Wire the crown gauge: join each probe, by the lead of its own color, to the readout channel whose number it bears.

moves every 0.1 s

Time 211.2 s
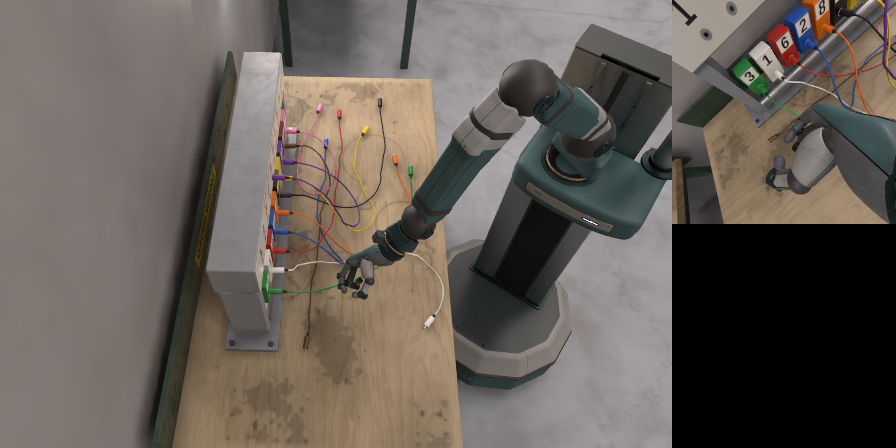C557 R506794391465546418444560557014t517527606i517568608m506543574e583679437

R514503554514493507500
R514503554514494507500
R514504554515494506500
R514505554515494505500
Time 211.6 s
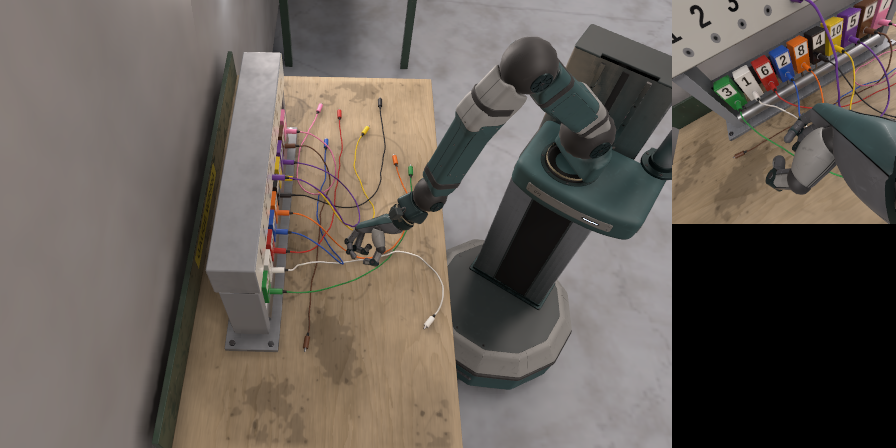C557 R513796416468561427432538562014t517527606i517568608m506543574e584674446

R513505553515495505500
R512505553515496504500
R511506554516496504500
R511507554516496503500
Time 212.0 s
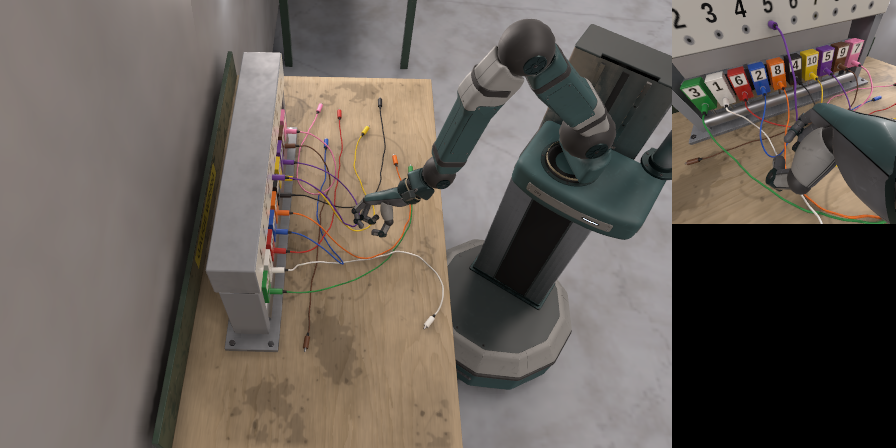C557 R519799439468573440425519564014t517527606i517568608m506543574e584672456

R511507554516497502500
R510507555516497501500
R510507555517497501500
R510508555517498500500
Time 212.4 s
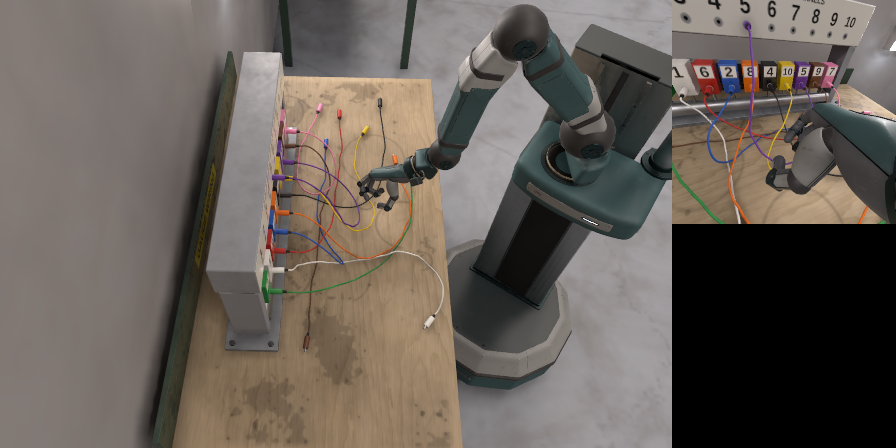C557 R523802462469585458422502563014t517527606i517568608m506543574e584672466

R509508554516498499500
R508508554516498498500
R508508555517498498500
R508508555517498497500
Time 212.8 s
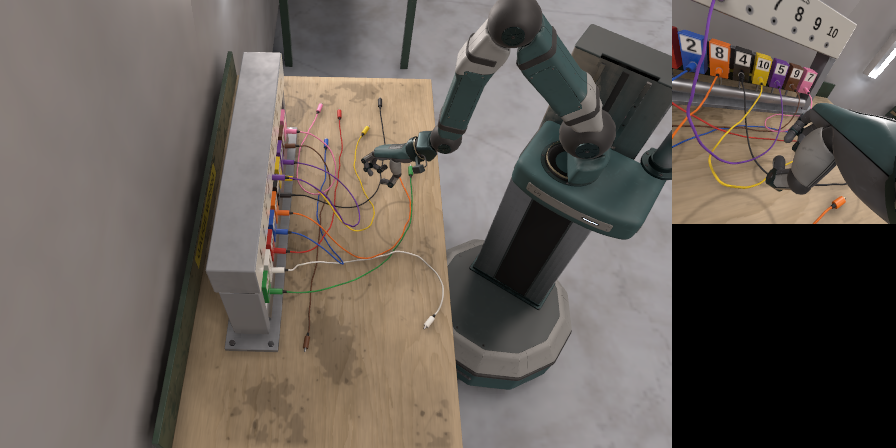C557 R527806485472593478420490559014t517527606i517568608m506543574e583674477

R507509555516497496500
R507509555516497495500
R507509556516497495500
R507509555516496494500
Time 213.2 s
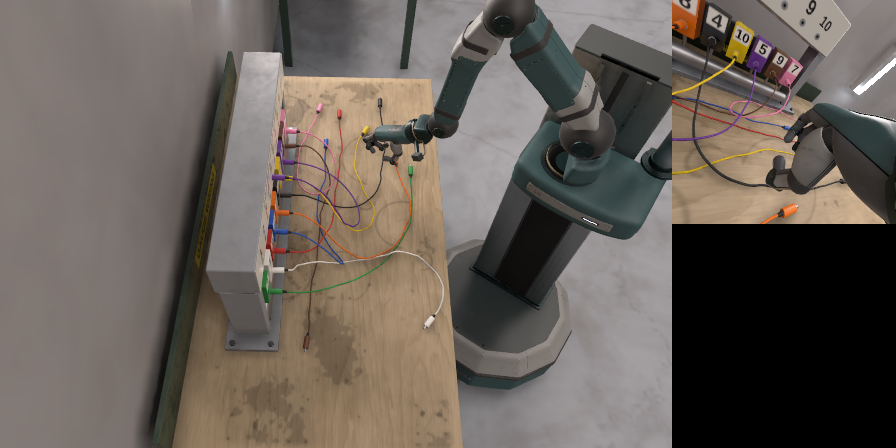C557 R529809505478598496417484553014t517527606i517568608m506543574e583677488

R505508555516496494500
R505509555515496493500
R505509555515495492500
R505509555515494491500
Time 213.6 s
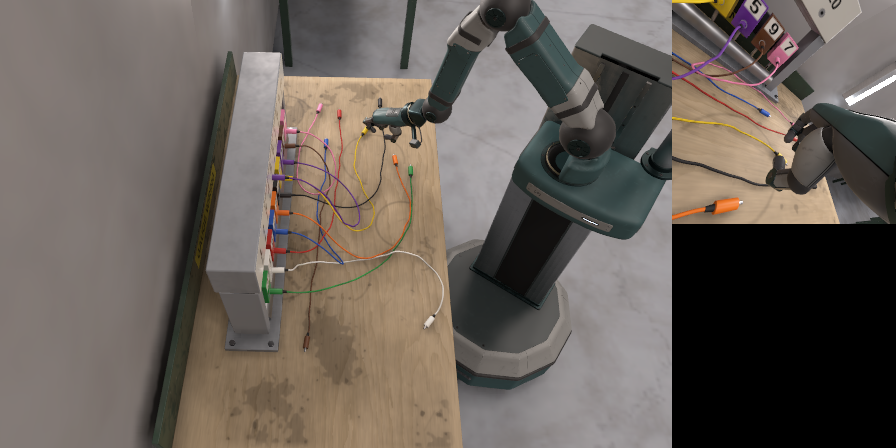C557 R531814532489597520411482542014t517527606i517568608m506543574e584682498

R504509555515494491500
R504510555515494491500
R504510554514493490500
R504510554514493490500
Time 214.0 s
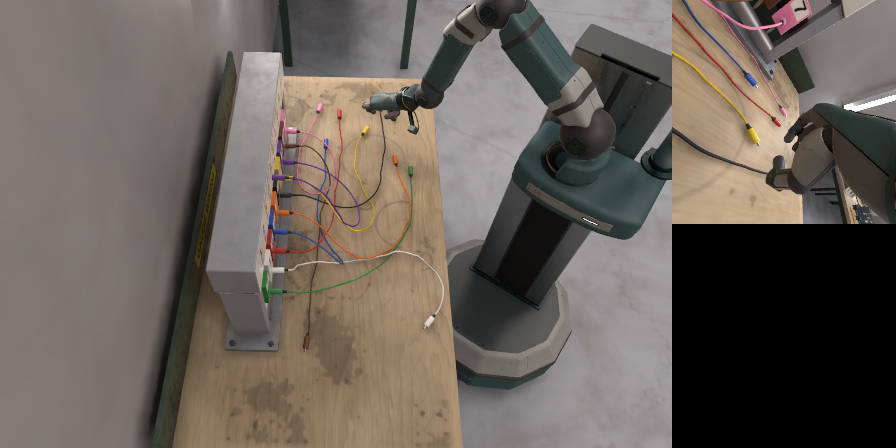C557 R533818555500592539405488529014t517527606i517568608m506543574e585688508

R504509553514493490500
R503508548512493490500
R502507541510494491500
R502505530508495494500
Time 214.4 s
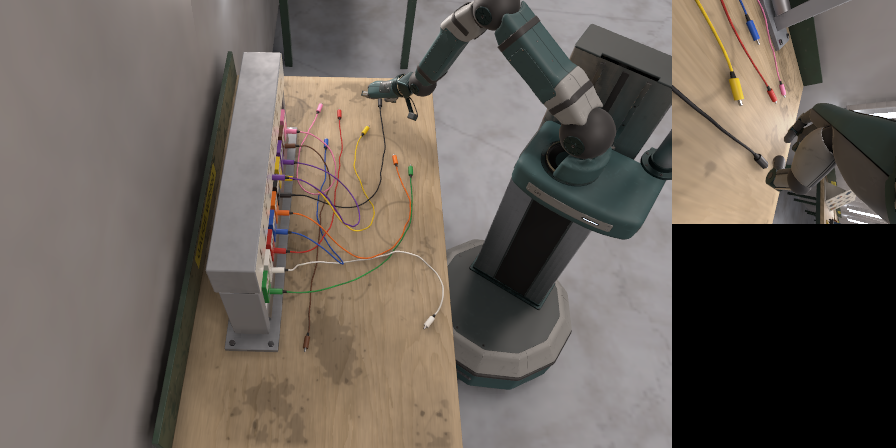C557 R534821575508584554402497519014t517527606i517568608m506543574e586695516

R502504521506497496500
R501502514503498497500
R501502509502499498500
hold
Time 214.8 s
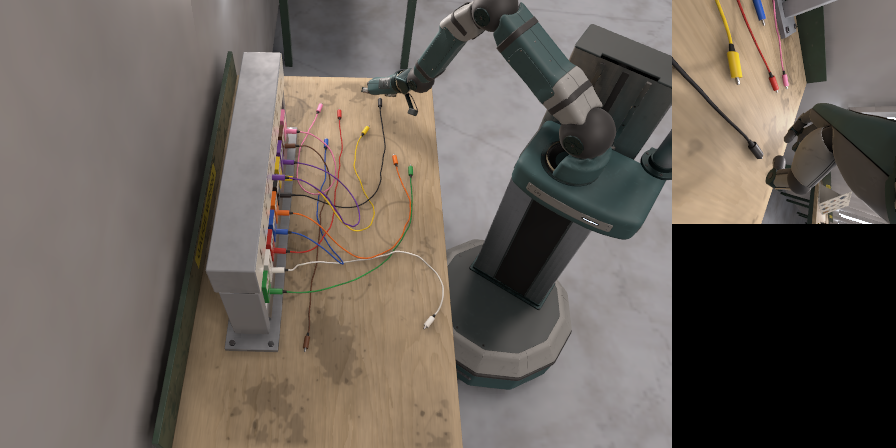C557 R534822580509581558401500516014t517527606i517568608m506543574e586699519

R500500501
hold
hold
R501511500
R502522500499501500500
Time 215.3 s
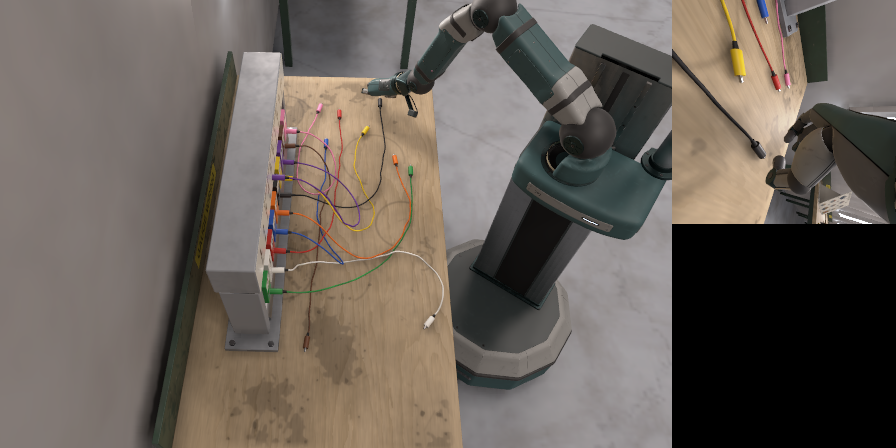C557 R535825580509581558401500516014t517527606i517568608m506543574e586700520

R501526501
R500522500t500505500i500495500
R500516500
R500511499i500495500
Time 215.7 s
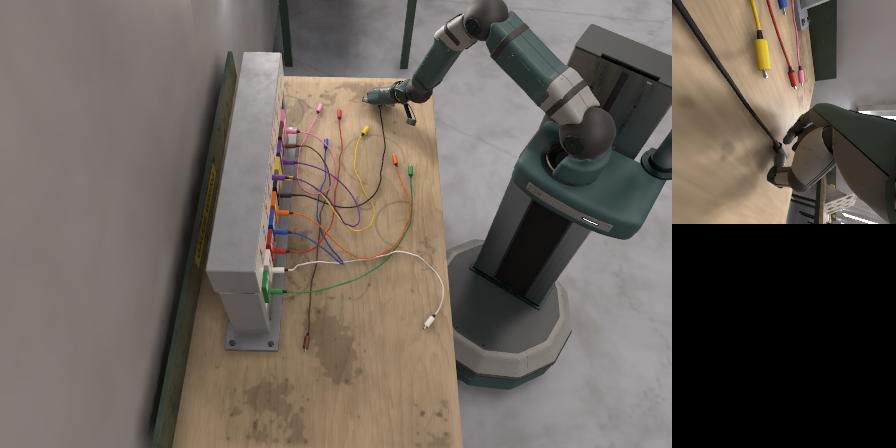C557 R535834581510582557401500517008t517531606i518564608m506543574e584707522

R500507500i501495500
R500503500t500501500i501495500
Rt500501500i500495500
R501502499t500502500i500495500
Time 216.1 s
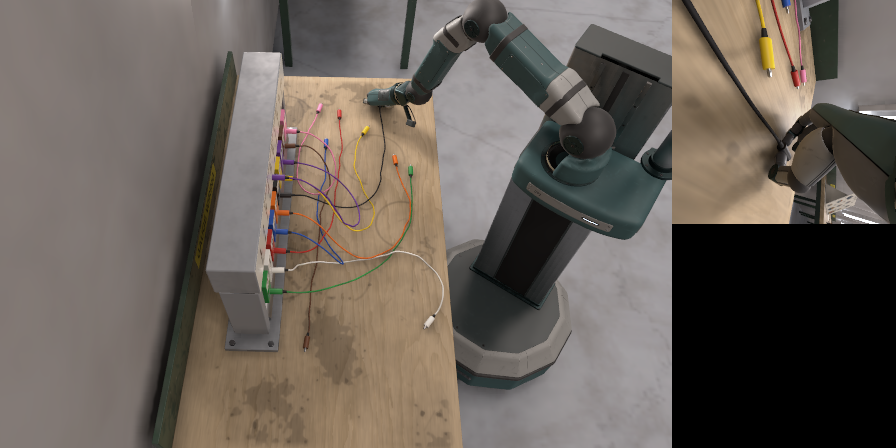C557 R535834581509582557401500517005t517532607i518560608m506543574e583709523

Rt500503500i500495500
R501503499t500499500i500499500
Rt501501498i501497498m500500499
Rt501504497i501495497m501500497
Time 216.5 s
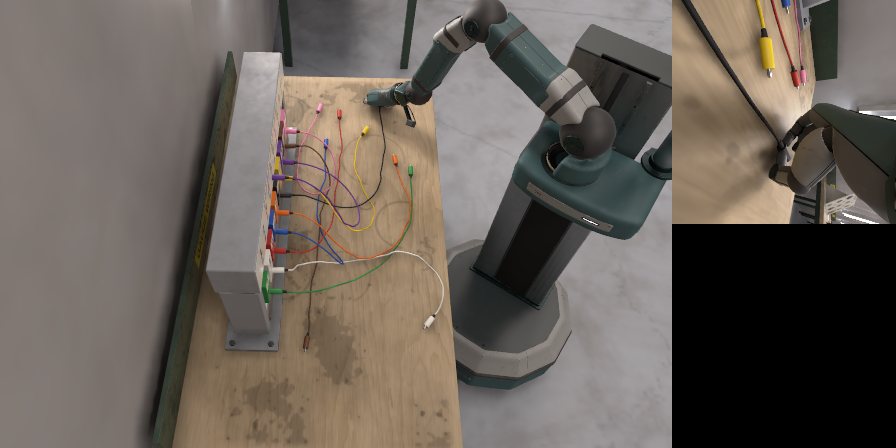C557 R535835581509582557401499517004t518533606i518559607m506543573e583709523

Rt501506497i501494497
Rm500500497
Ri501494498m500500497
R501502500t500506498i501492497m500500497
R501499500t501509496i502489495m500500497
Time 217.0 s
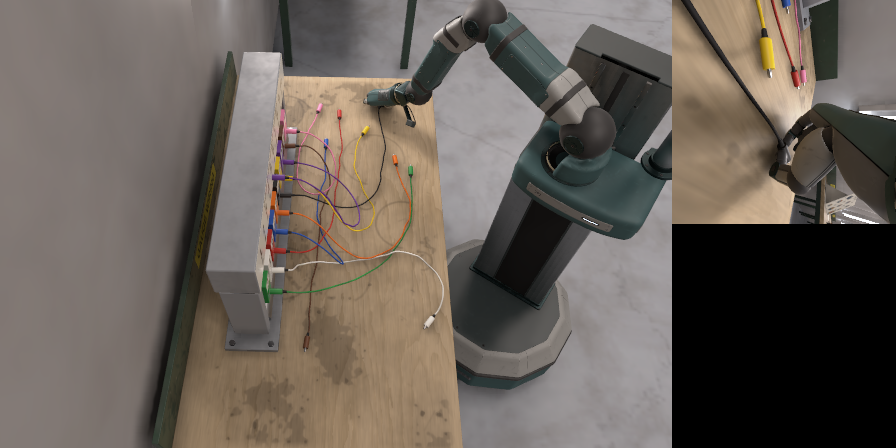C557 R535835581509582557401500517002t518534606i518559608m506543569e583709523

R501494500m500500497
R501488499m500500497
R500482497500499499500t500506498i502493496m500500497
R498478489501496497500t499504498i501494497m500500497
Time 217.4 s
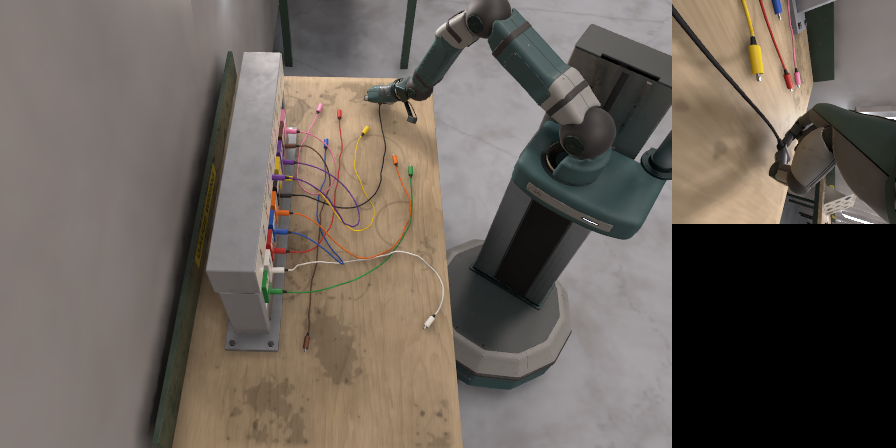C557 R535829580510582557401501516002t518534606i519558608m506544565e584705521

R496475479501493496500m500501498
R493473466502490495500t500504498
R491473456502488495500m500501499
R490474452502487494500t500505498i501493496
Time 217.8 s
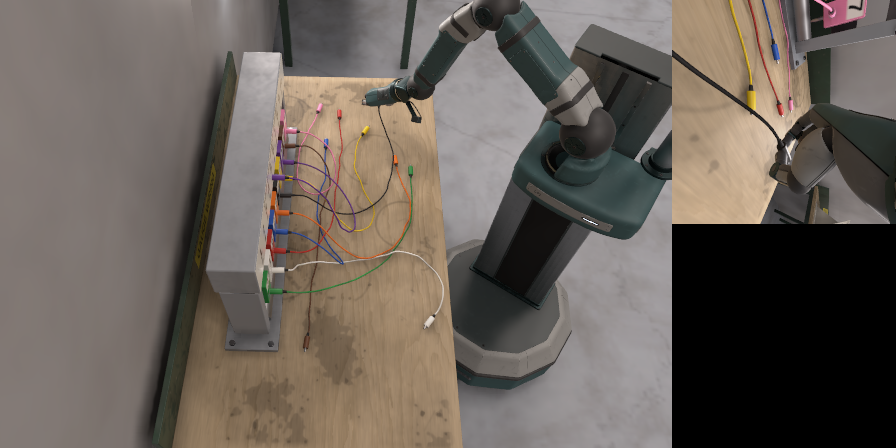C557 R532818565506579561400507500003t518534606i518558608m506545563e584693513

R490476450502486494500t501507497i502492495
R489477449502485494500t501508497i502491495
R489479449502485494500t500509496i502490494
R488479448502484494500t501510495i502489493
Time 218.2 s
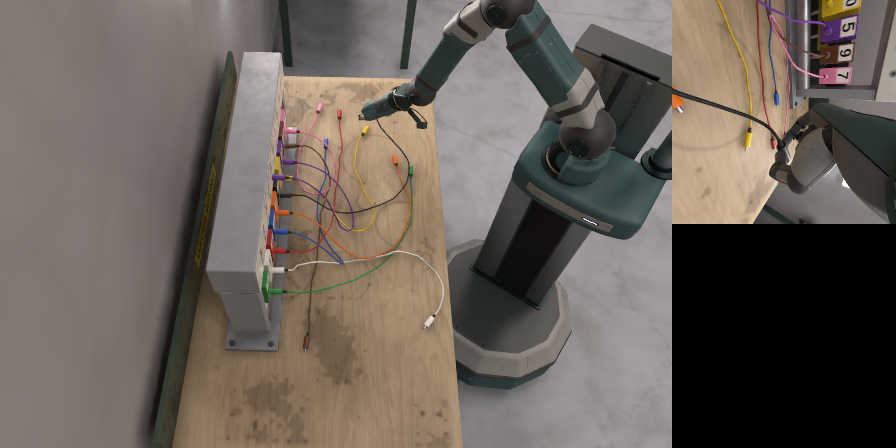C557 R527808544499577564404516479003t518534606i518558608m506545563e585682500

R487480448503484494500t501511495i502488493
R487480448503483495500
R487480447503483495500
R487481447503483495500
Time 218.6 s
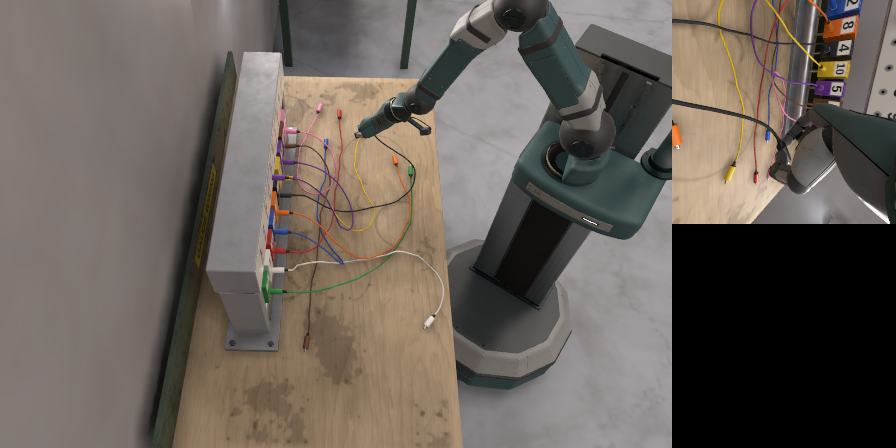C557 R522799522488574566413525457003t518534606i518558608m506545563e588673487

R487481448503482495500
R486481448503482495500
R485481447503482495500
R484482448504482496500
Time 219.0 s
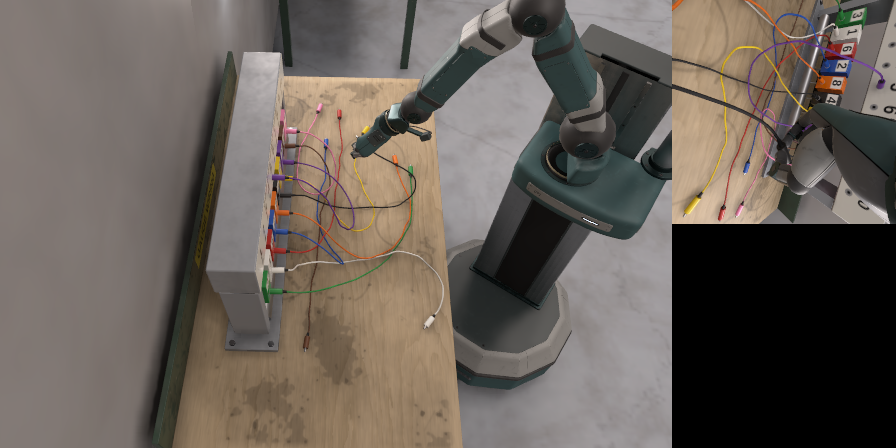C557 R516791501476572566429534438003t518534606i518558608m506545563e592667476

R483482448504482496500
R483482448504482496500
R482481449504482496500
R481482449504483497500
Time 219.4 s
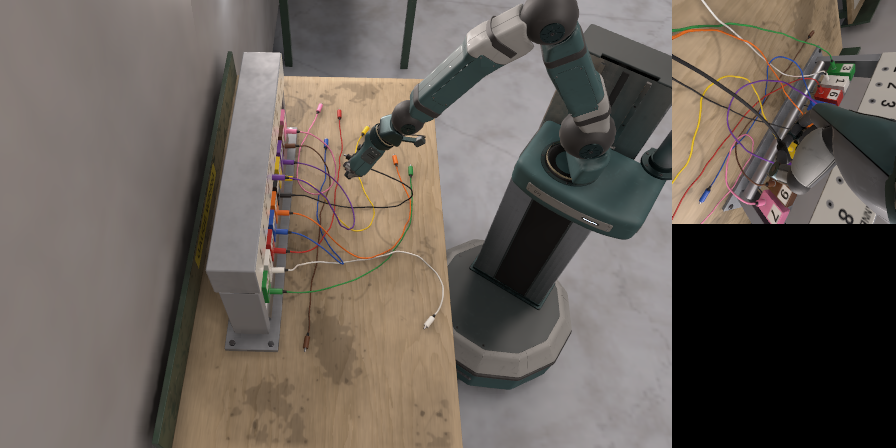C557 R508783480463569562450542424003t518534606i518558608m506545563e595665468

R479482450504483497500
R477483450504483497500
R475483451504484497500
R473483453504485497500
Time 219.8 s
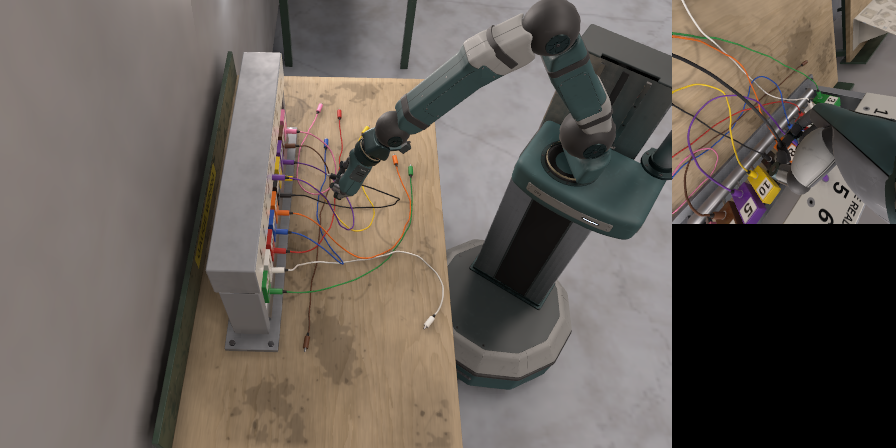C557 R498776460452567556471548417003t518534606i518558608m506545563e594665461

R470484456504486498500
R465486460504487498500
R461488466504488498500
R463492477504492498500
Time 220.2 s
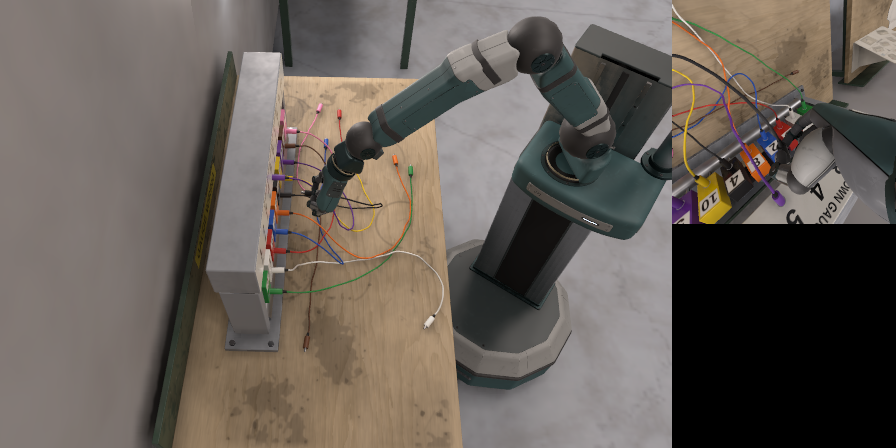C557 R482770444444566551489555417003t518534606i518558608m506545563e587670455

R468496489502495499500
R477498496501498500500
R484499499
R492499500t500509496i502489493
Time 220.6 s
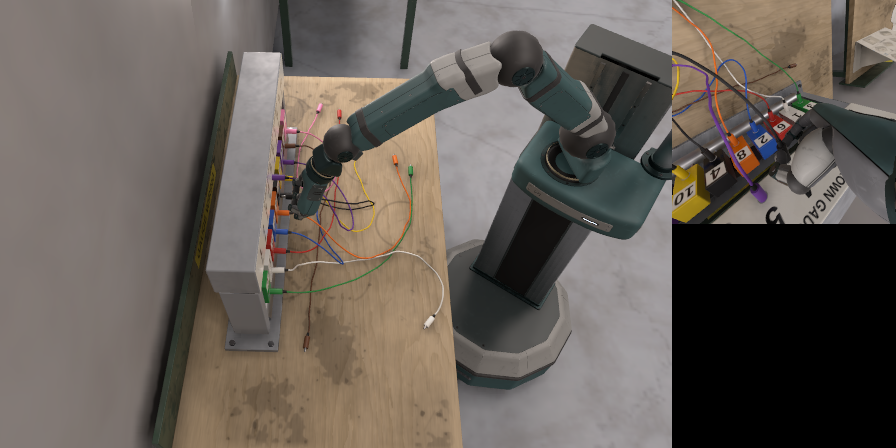C557 R473769443444566551491556418003t518534606i518558608m506545563e580677453

Rt500505498i502492495
R500500500t499504499i501493496
hold
hold
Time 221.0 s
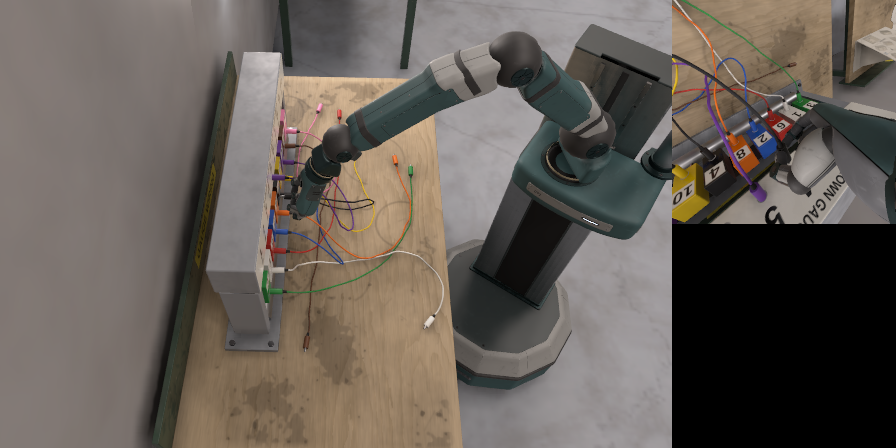C557 R473769443444565551491556418003t517534607i518558608m506545563e579677453

Rt500504498
hold
hold
R496501500501500495500
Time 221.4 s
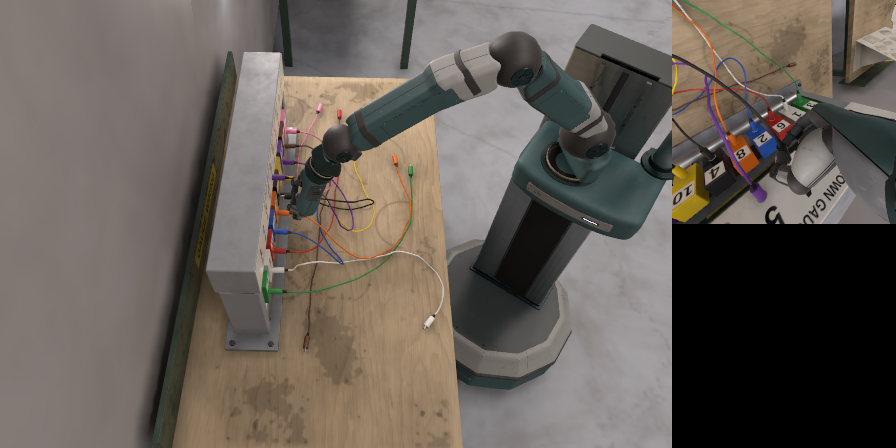C557 R473769443444566551491556418003t517534606i518558608m506545563e579677453

R492501501502501491500
R489502501501501492500
R489501500
R492500500
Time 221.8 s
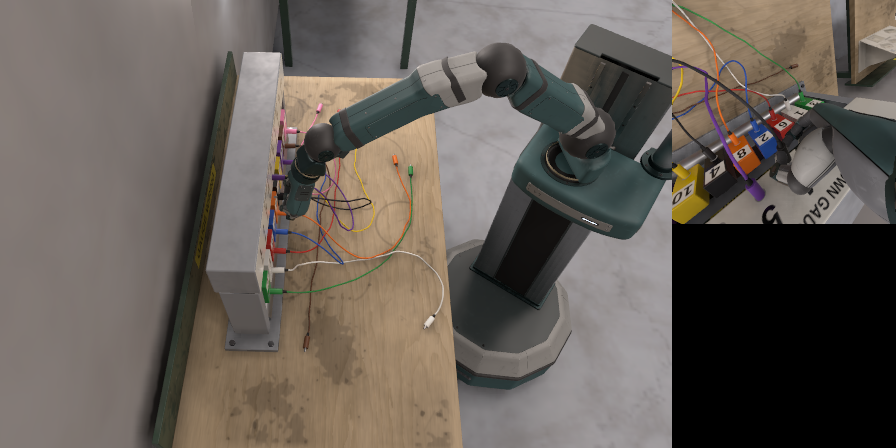C557 R469770443451570552496558419003t517534606i518558608m506545563e574683453

R494499500
R495500500
R496500500
R497500500
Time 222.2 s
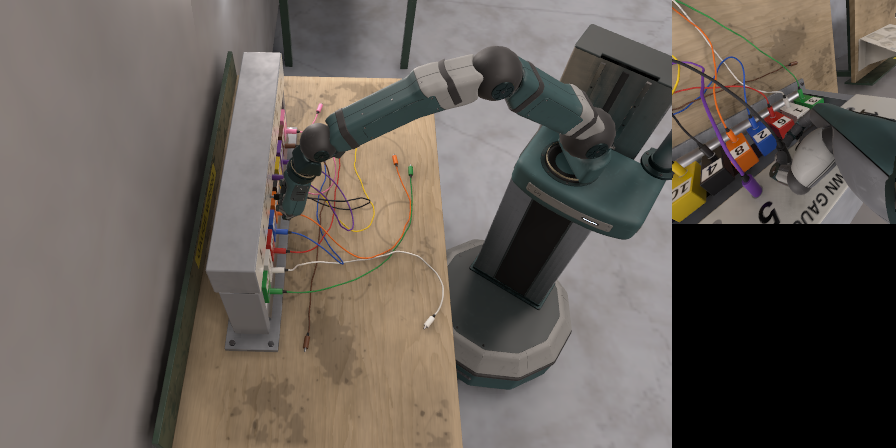C557 R467770443451570552496558419003t517533606i518558608m506545563e573684453

R497499500
hold
R498500500t500505498i501493495
Rt500507498i502492495
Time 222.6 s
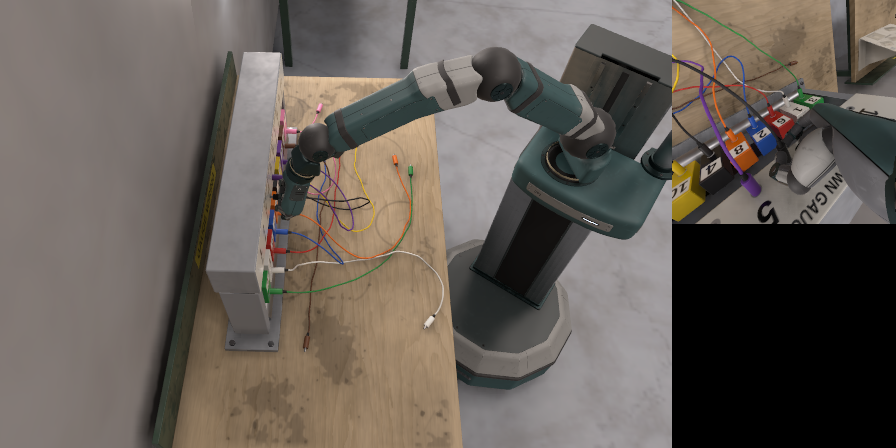C557 R466770443450569552496558419003t518533606i518558608m506545563e572685452

Rt500508497i502491494
Rt500509496i502490493
Rt500510496i502489493
Rt501511495i503488492
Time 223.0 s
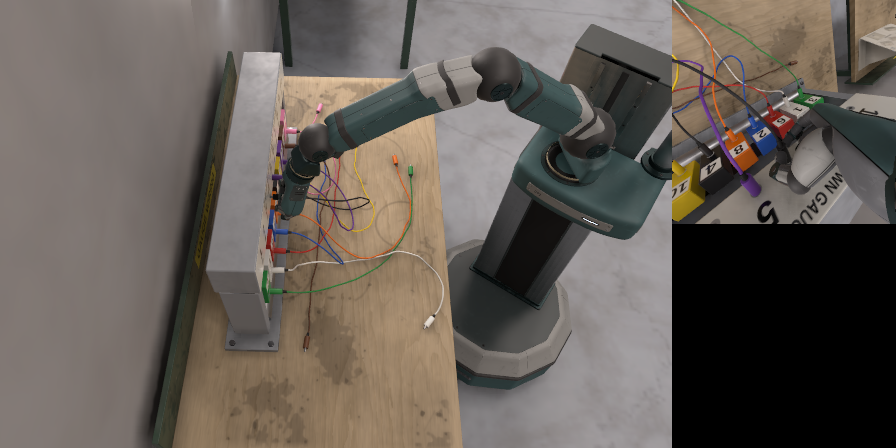C557 R466770443450569552496558419003t518534606i518558608m506545563e572685452

hold
hold
hold
hold
R497499501t501513494i503486491
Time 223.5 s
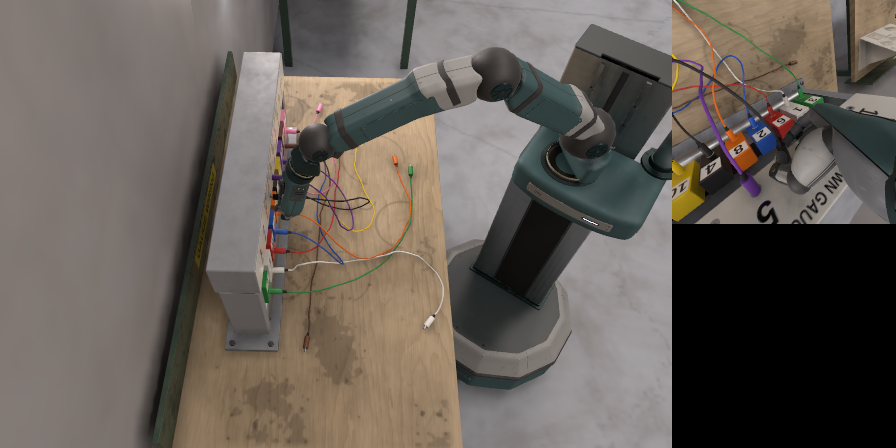C557 R466770443450569552496558419003t518534606i519558608m506545563e572685452

R495498501t502521488i505480485m500500501
R492498501t502523486i505478483
R491498502t502524486
R492498502t502523486m500500499
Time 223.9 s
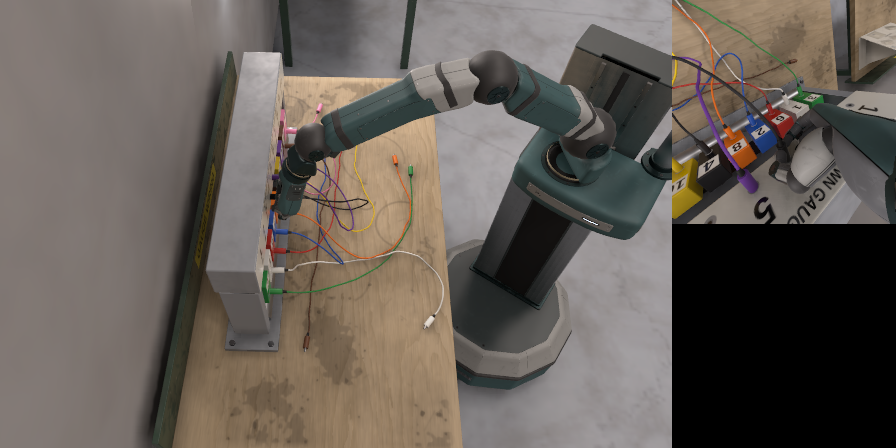C557 R464770443451570552496558419002t519535606i519558608m506545563e571687452

R494497502i505477482
R494497502500500501500
R493498502
R493498501
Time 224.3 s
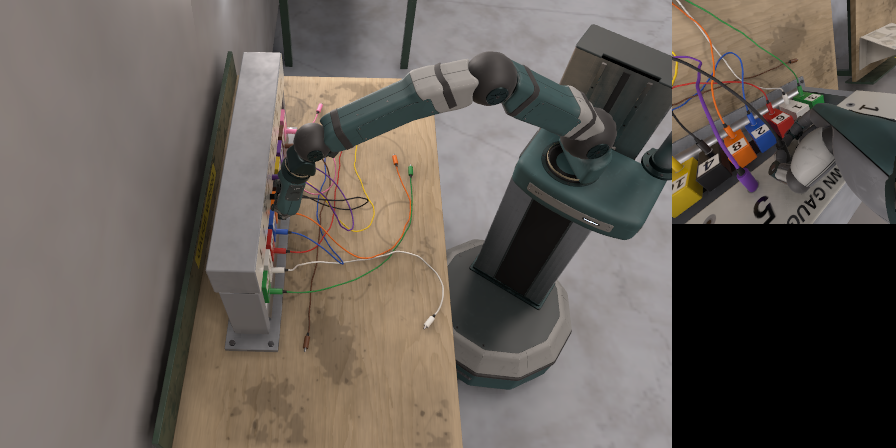C557 R464770443451569552496558419002t519535606i519558608m506545562e570687452

R492498500t502523484i505477484
R492497500
R492497501
hold
hold
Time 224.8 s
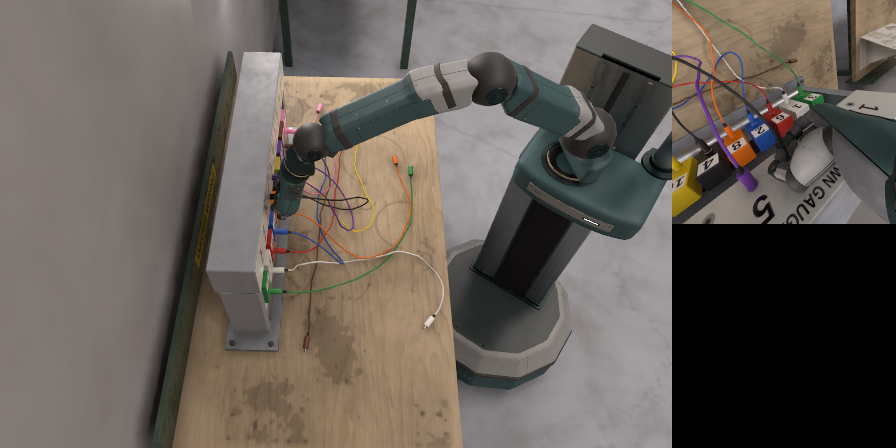C557 R464770443451569552496558419002t520535606i519558608m506545562e570688452

R498499501
R502499501500500500500
R503500501
hold
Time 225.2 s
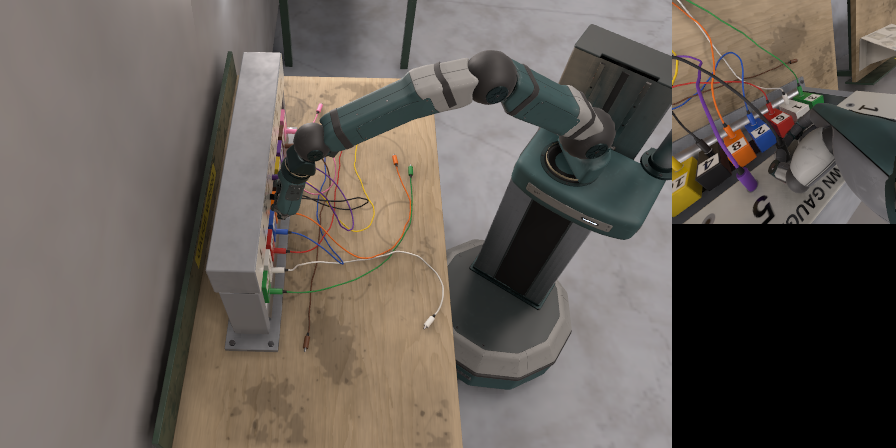C557 R464770443450569552497558419001t520535606i518559609m506545562e571687452

hold
R502499500
Rt501517489i504481487
R501499500t500506497i501493496
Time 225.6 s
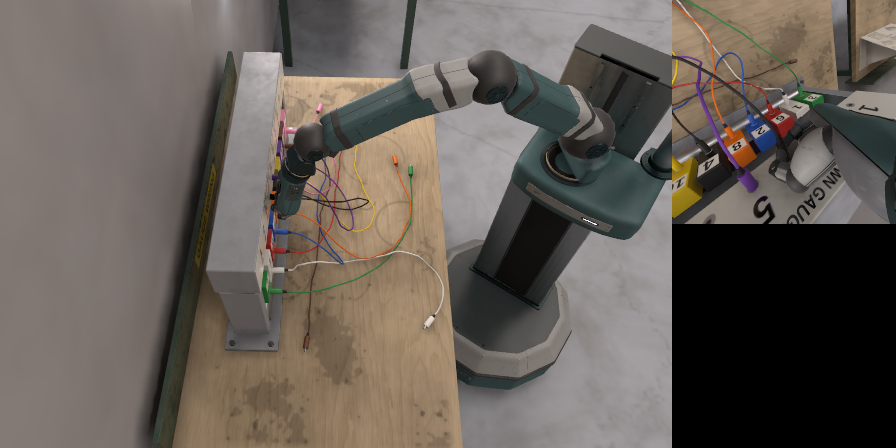C557 R464770443450569552496558419001t520535606i518559609m506545562e571687452

R500500501t500499500i500501500
R500500500t500497500i499503500
R500500500t500494500i499505500
R500499500t499490500i499509498m500499505
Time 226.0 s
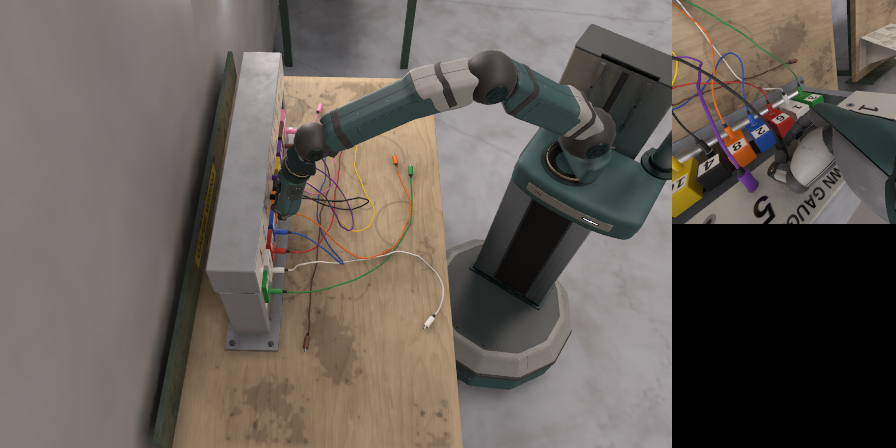C557 R464770443450569552496558419006t520532606i518562610m506545562e571687452

R501498499t498493500i499506498m500499506
R503496497500499500500t498498500i500503499m500500506
R506493494m500500506
R510488491500499500500i500499500m500500506
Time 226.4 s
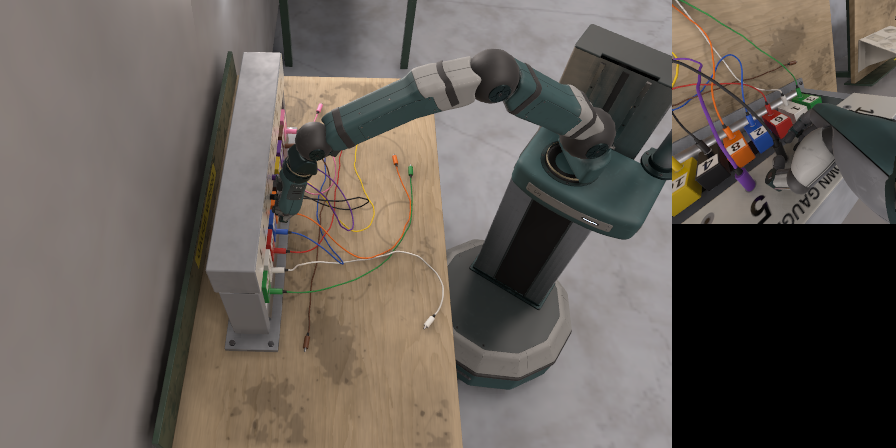C557 R465768442450569552497558419014t518527606i517567608m506544570e572685452

R515485489499499501500
R527484493498502502500
R539488500496506503500
R542499513495510503500
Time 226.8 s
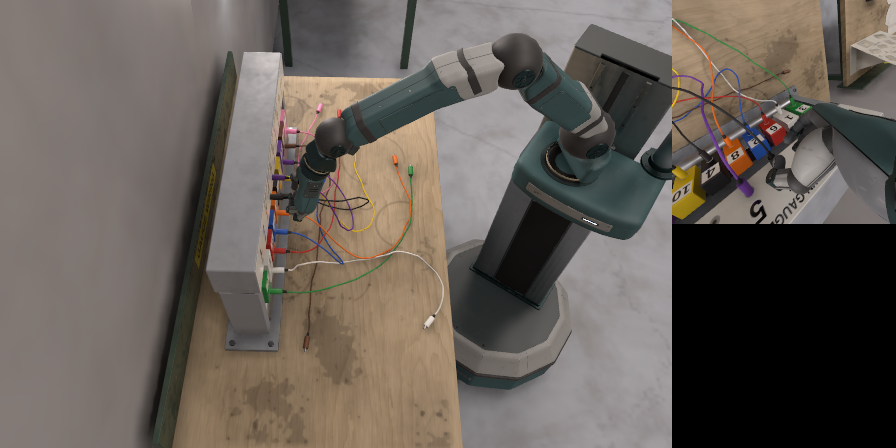C557 R476762439449570551493556417013t517527606i517567608m506544574e582675452

R540512524494512503500
R534521531494513503500
R531524534495514503500
R530526536494515504500
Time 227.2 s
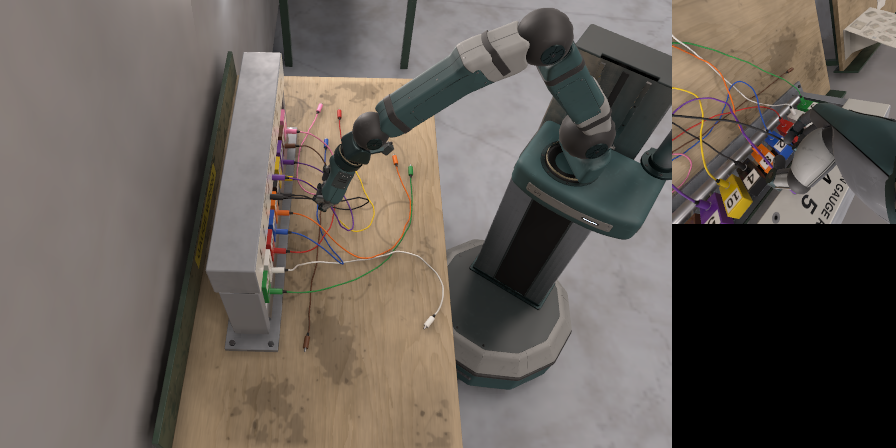C557 R492769451456571554474548416013t517527606i517567608m506544574e592667457

R528527537494515504500
R527527537495515504500
R526527537495515504500
R526527538494516504500
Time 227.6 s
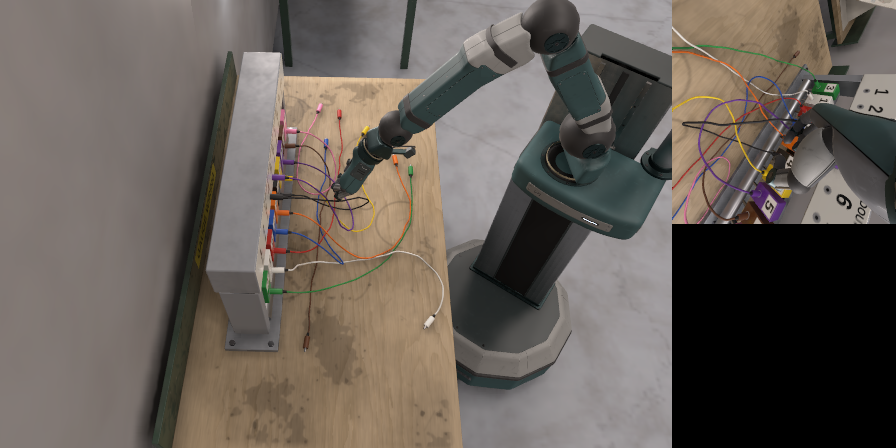C557 R504781466463573557453539421013t517527606i517567608m506544574e594665462

R525527539494517504500
R525528539495517504500
R525528538495516505500
R525527538495516505500
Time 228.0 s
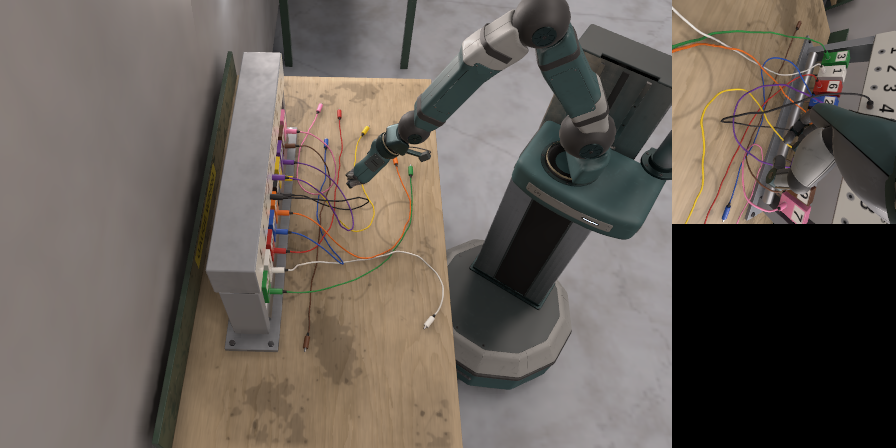C557 R515793482473576559433528432013t517527606i517567608m506544574e591667468

R524526538495517505500
R524526538495517505500
R524525537495517506500
R524525536496517506500
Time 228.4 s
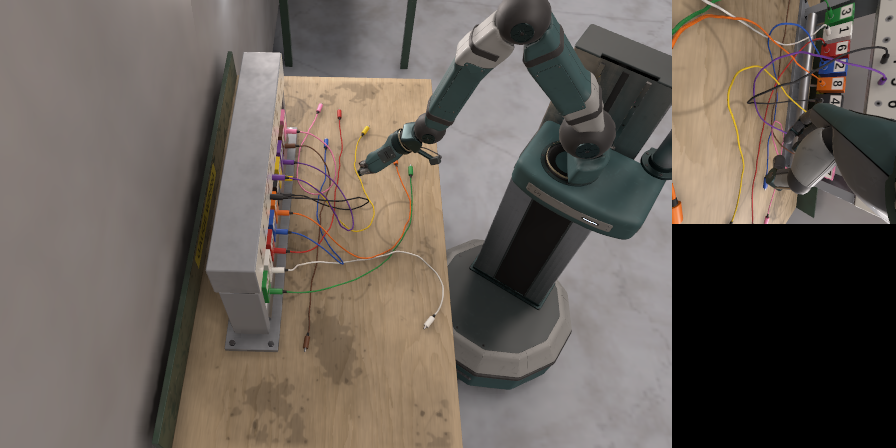C557 R525804497481579558416517449013t517527606i517567608m506544574e586672477

R525525536496516506500
R524525536496516506500
R524524535496516506500
R522521531497515505500
